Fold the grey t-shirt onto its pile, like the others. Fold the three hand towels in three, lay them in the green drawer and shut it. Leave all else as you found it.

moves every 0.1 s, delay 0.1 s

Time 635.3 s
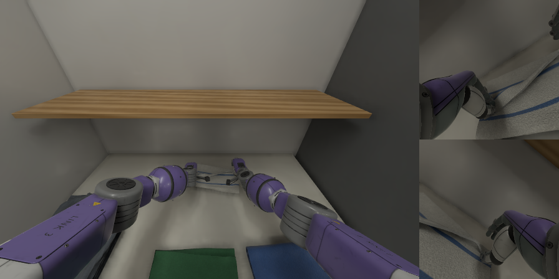C534 R537652393498587549498451587038t515521624i521573625m504574625r487574622e555583286 L478655383498597524509525403000t515464624i521453625m504449625r487453622e448575292 E500534

R499500504503501500500e472494505 L499499510
R498500501503500500500e490499501 L499497508t500499500
R499493501e518505496 L499492506
R501490500e531508492 L500489505
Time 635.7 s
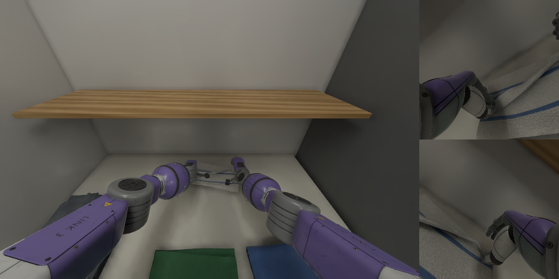C534 R536652394499585552498448585038t515521624i521573625m504574625r487574622e547582288 L478654387498597525509525404000t515464624i521453625m504449625r487453622e455575292 E500534

R502484500e529506492 L500487504
R501478497e533504491 L500477504t501498500i500492501m500495501r500491500
R501473496e535500493 L498470504i500492501
R500483496e523498496 L499479502i500497500r501493499
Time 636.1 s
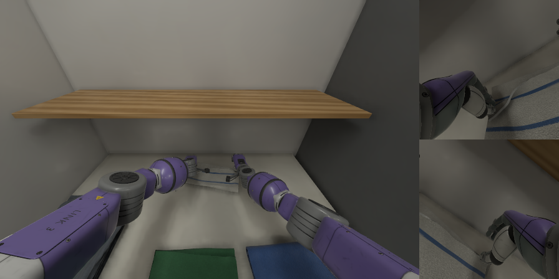C534 R537644394499585552499448585038t515521624i521573625m504574625r487574622e560585285 L478646389498597525509525404000t515463625i521451625m504447625r487449622e450571294 E500534

L500493500i501493500m500499500r501497500
Li501494500r500499500
L500499501
hold
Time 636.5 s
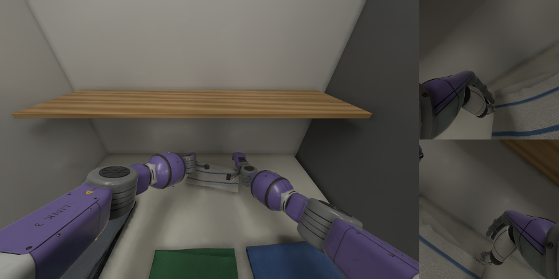C534 R536641393499585552498448585038t515521624i521573625m504574625r487574622e565584284 L478643389498597525509525404002t515462624i521446625m504444625r488444622e446568296 E500534

hold
R500500499
L501500500
hold
hold
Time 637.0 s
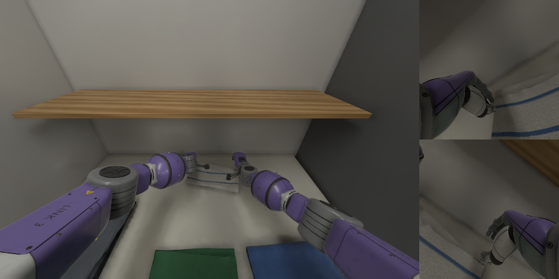C534 R536641393499585552498448585038t515521624i521573625m504574625r487574622e566584284 L478642389498597525509525404003t515462624i521444625m504444625r487444622e446568296 E500534

hold
R496500492497502500500t500503500i500497500m500497500r500497500 L500501498500502500500
R492500484495503500500t500505500i500498500m500499500r500494500 L500502496500505500500
R490502479493504500500t501514497i500492498m500497499 L500503496500506500500
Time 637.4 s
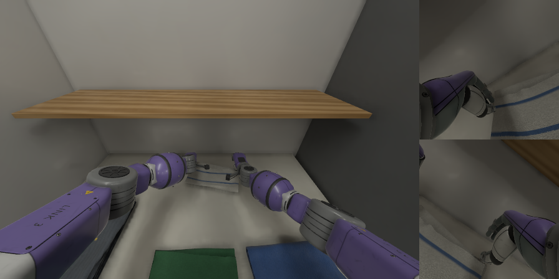C534 R535641391499586550500450586036t515522624i521572625m504572625r487573622e567584283 L478643388498597525507525403003t515462624i521444625m504444625r487444622e446568296 E500534

R490504480493504500500t500503500i500496500m500497500r500496500 L500503496500506500500
R491505482492504501500t500503500i500496500m500496500r500496500 L501505496500506500500
R493506484492504501500m500494501r500494500 L499506497500505500500
R493506486493504500500t500502501i500496501m500496501 L500507497500506500500
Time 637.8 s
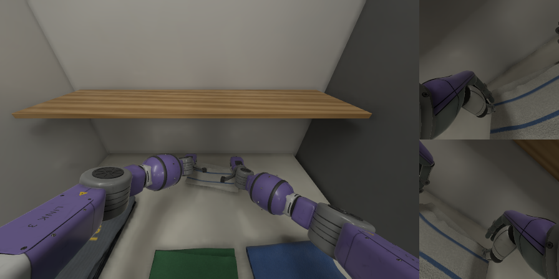C534 R532643383501591541505459591025t515528624i521567625m504569625r487566622e570585281 L478644387500597525499525403003t515462624i521444625m504444625r487444622e442568295 E500534

R493507487493504500500t500503500i500496500m500496500r500494500 L500507497500506500500
R494507490493504500500t500503500i500495500m500495500 L500508497500506500500
R496508492493504501500t500504500i500494500m500494500r500494500 L500508498500506500500
R498508494493504501500m500495500 L500509499500506500500
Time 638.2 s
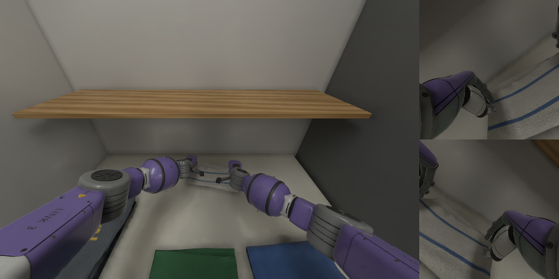C534 R529646377503595532510468594017t515531624i521562625m504563625r487560622e570585281 L478647386502597525491525404003t515462624i521444625m504444625r487444622e441570294 E500534

R499509495493504500500t500504500i500495500m500495500 L500509499500505500500
R499511497495503500500t500504500i500496500m500496500 L500510499500503500500
R499514497t500503499i500497499m500499499 L500512499
R500518498t500509498i500494498m500497499e493503500 L500514499
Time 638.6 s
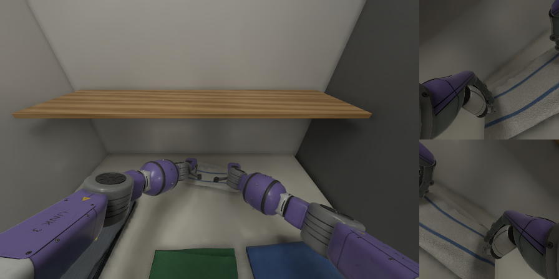C534 R529650375504597524515476596006t515536624i521557626m504557626r487556622e567586282 L478651385504597525485525404003t515462624i521444625m504444625r487444622e443571294 E500534

R500517499t500501500i500499500m500499500e492502500 L500513500
R500511500t500501500i500499500m500499500 L500509500
Rt500505498i500497499m500498499 L500504500500500500500
Rt500499501i500502500m500501500
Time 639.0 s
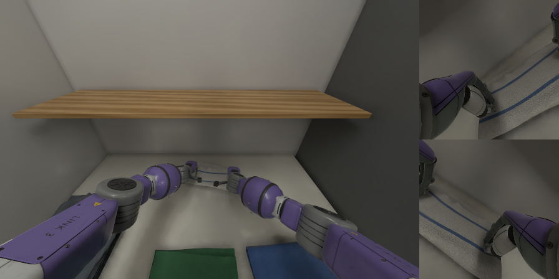C534 R529656375504597524515476596001t515539624i521554625m504556625r487556622e564587282 L478656385504597525485525404003t515462624i521444625m504444625r487444622e448575292 E500534

Rm500501501 L500500500
R500501500i500503501m500501501
L500501501
R500502500
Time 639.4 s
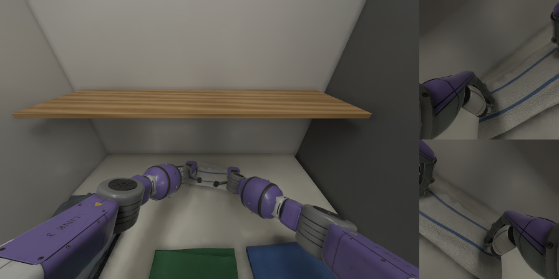C534 R529656375504597524515476596003t515539624i521556625m504556625r487556622e564587282 L478656385504597525485525404002t515462624i521444625m504444625r487444622e449575292 E500534

L500502500t499501500
Rt500499500
hold
Rt499498500 L500500500
hold
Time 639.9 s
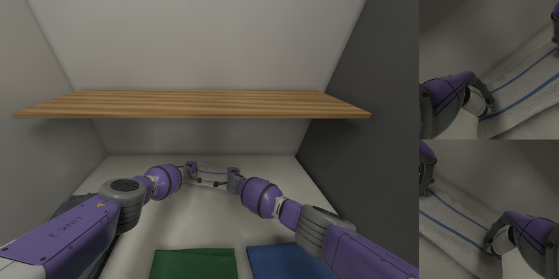C534 R529656375504597524515476596002t515539624i521556625m504556625r487556622e563587282 L478656385504597525485525404003t515462624i521444625m504444625r487444622e450575292 E500534

hold
R500501500 L500501500
R500502500 L500502500
Rt500498501
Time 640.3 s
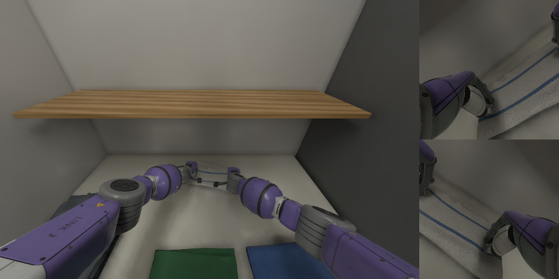C534 R529656375504597524515476596003t515538624i521556625m504556625r487556622e563587282 L478656385504597525485525404003t515462624i521444625m504444625r487444622e450575292 E500534

hold
hold
R500502500 Lt500502501
hold
R500502500
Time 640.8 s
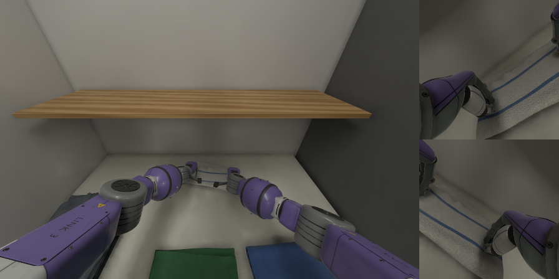C534 R529657375504597524515476596002t515539624i521556625m504556625r487556622e563587282 L478657385504597525485525404002t515462624i521444625m504444625r487444622e450576292 E500534

Rt500497501
hold
Rt500496501
hold
L500502501t501503500
hold
L500502500
Rt500495501
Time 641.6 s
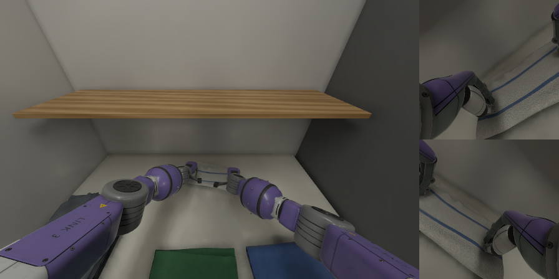C534 R529657375504597524515476596002t515539624i521556625m504556625r487556622e563587282 L478657386504597525485525404003t515462624i521444625m504444625r487444622e451576292 E500534

Lt500503501
hold
R500502499 L500502498
R501502492500499500500 L500503490499499500500i499500500
R501501484 L501503482e469498499
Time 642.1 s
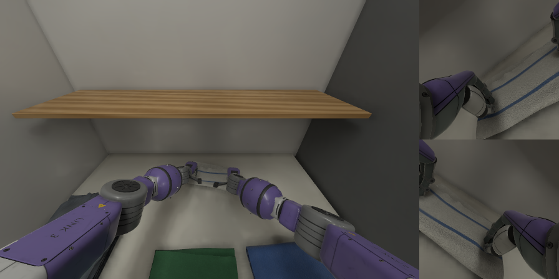C534 R529657374504597524515475596003t515538624i521556625m504556625r487556622e563587282 L478657385504597525485525404002t515462624i521444625m504444625r487444622e450576292 E500534

R502501479499498500500t500495501 L501501477499498500500
R502502479499498500500 L501501475i500501500
R502502479499498500500 L501501475500498500500t500505502
R502502479499498500500 L502502476499498500500
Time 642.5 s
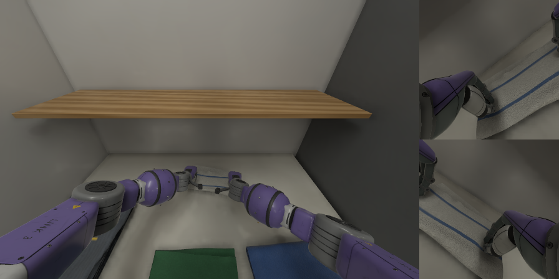C534 R529657366503597524513476596003t515538624i521556625m504556625r487556622e570589278 L479657376503597524488524404002t515461624i521444626m504444625r487444622e437575291 E500534

R502502479499498500500t499495501 L502502476499498500500t500505502
R502501480499498500500e516500491 L501501476499498500500
R502502480499498500500t499495501 L501502475499498500500
R502502479499498500500 L501502475499498500500e486501494
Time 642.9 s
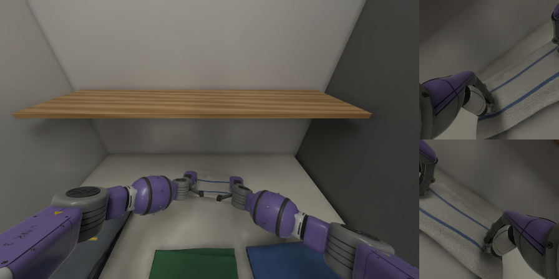C534 R530657358502597523510477597003t515538624i521556625m504556625r487556622e576590273 L479657366502597523491523403002t515462625i521444626m504444625r487444622e429576288 E500534

R502502479499498500500 L501502476499498500500t501505501
R502502479499498500500 L501502476
R501502480499497500500 L502502476499498500500
R502501480 L501502476t500505500
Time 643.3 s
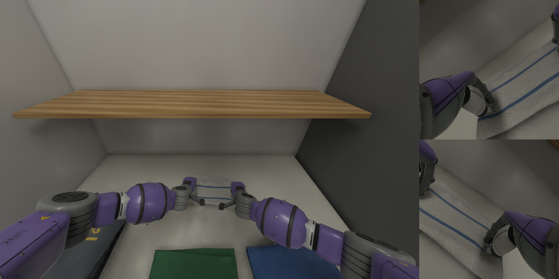C534 R530657350501597522507478597003t515538624i521556625m504556625r487556622e582591269 L479657357501597523493523403003t515462625i521444626m504444625r487444622e424577285 E500534

R502502480499498500500 L501502476499498500500
R502502480499498500500 L501502476499498500500e492502494
R502502480499498500500 L502502476499498500500t500505501e493502494
R502501481499498500500 L501502477499498500500i501500499e494503494
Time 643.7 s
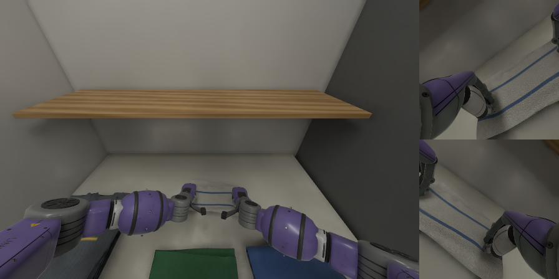C534 R531657342501598522504478598004t515537624i521556625m504556625r487556622e586591264 L480657347501598522496522402003t515463624i521444626m504444625r487444622e420578282 E500534

R502502480499498500500 L501502476499498500500e494504492
R501502480499498500500 L501502476499498500500t500504501e494505493
R501502480500498500500 L502502476500498500500e495505493
R502502480499498500500 L501502476499498500500
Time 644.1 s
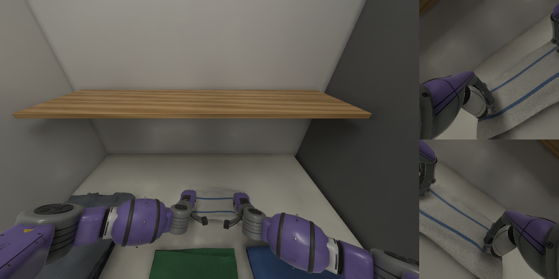C534 R531657334500598521502479598004t515537624i521556625m504556625r487556622e590591260 L480657338500598521499521402004t515463624i522444625m504444625r487444622e417579279 E500534

R502501481499497500500t500496501 L501501476499498500500i499500501
R502502481e509496493 L501502477499498500500t500503502
R502502481500498500500 L501502477500498500500
R502501481500498499500 L501502477500498500500
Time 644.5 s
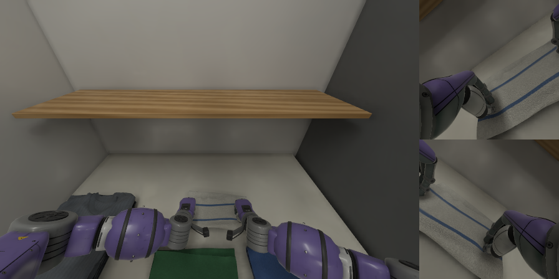C534 R532657327499598521499479598004t515537624i521556625m504556625r487556622e594590257 L481657329500598521502521402003t515463624i521444626m504444625r487444622e415582276 E500534

R502502481499498499500t499497501 L501502476499498500500
R502502482499498500500 L501502478
R501501489 L501502486499499501500
Le501500501
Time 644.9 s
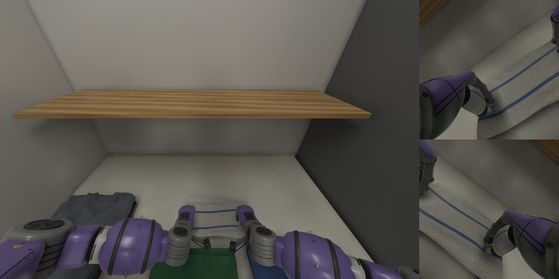C534 R533657320499598520496480598003t515538624i521556625m504556625r487556622e597589253 L481657320500598520504520402002t515462625i521444626m504444625r487444622e414584273 E500534

R500502499 Lt500504500
Rt500497501 Li501500499
R500500500 L500500500
hold
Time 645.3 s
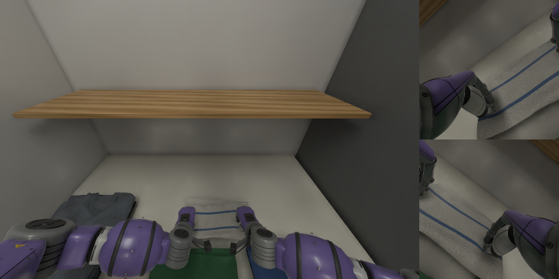C534 R532657319499598520496480598003t515538624i521556625m504556625r487556622e598589253 L481657320499598520504520402003t515462624i521444625m504444625r487444622e414584273 E500534

Lt500504501
hold
Li499500501
R500500500t500496501i500501500m500502500r500502500 L500500500t500506501i499497501m500497500r500497500
R500493500t500495501i500502500m500503500r500503500 L500494500t500507501
R500483500i500501500m500502500r500502500 L499486501t500506501i500498500r500498500
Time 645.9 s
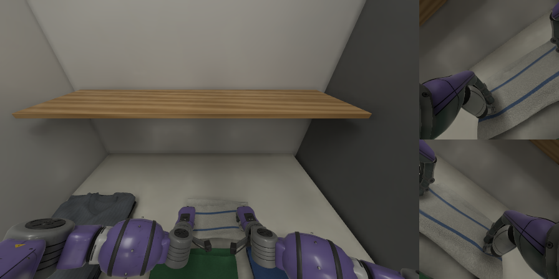C534 R532657319499598520496480598005t515537625i521556625m504556625r487557622e598589253 L481656320499598520504520402006t515464624i521443626m504443625r487442622e414584273 E500534

R501478501t500493501i500504500m500503500r500503500 L499479501t500508500i500496500m500496500r500496500
R500479502t500500499i500501500m500501500r500501500 L499477501501500500500t500501500i500499500m500498500r500498500
R498481502503500500500t500499499i500504500m500504500r500504500 L497477502503501500500t500502499i500494500m500494500r500494500
R494483502507501500500t500503499i500501500m500501500r500501500 L495476505505502500500t500498500i500498500m500498500r500498500e490489502
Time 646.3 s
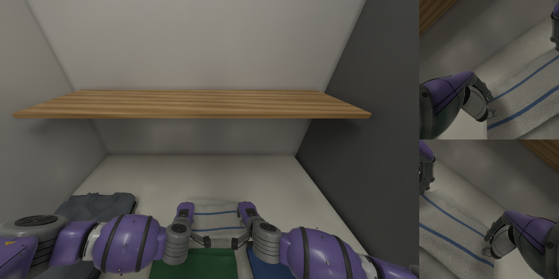C534 R532648320499598520496480598012t515532625i521559625m504559625r487560622e600587253 L480648320499598521504521402016t515471625i521440626m504440625r487439622e412581274 E500534

R489485503510502500500t500497499i500505500m500504500r500504500 L490475509506501500500t500504500i500493500m500493500r500493500e487486501
R483486504511502500500t500499500i500501500m500501500r500501500 L487474512507501500500t500500499i500498500m500499500r500499500e485485499
R477488506511502500500t500495500i500505500m500505500r500505500 L483474515507502500500t500506500i500493500m500494500r500494500e482483497
R473490506511502500500t500498500i500501500m500502500r500502500 L480474518507502500500t500501500i500499500m500499500r501500500e481482496
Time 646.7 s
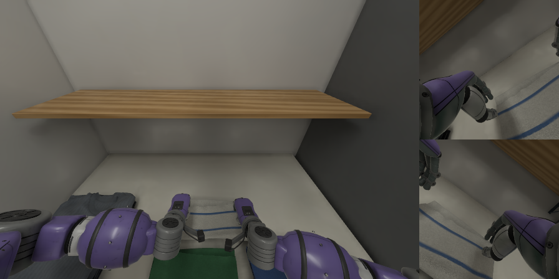C534 R527642322500594534498466594017t515531624i521562625m504562625r487563622e598589253 L476637324499596529502529404022t515472624i521434626m504435625r487434622e407576274 E500534

R468491508511502500500t500496500i500505500m500505500r500505500 L476472522507502500500t500506500i500494500m500494500r500494500e479479494
R466492509510501500500 L475471524507502500500t500507500i500494500m500493500r500493500e479479493
R475496507507501500500 L482481517505501500500t500506500e486485494
R490499503 L492493506
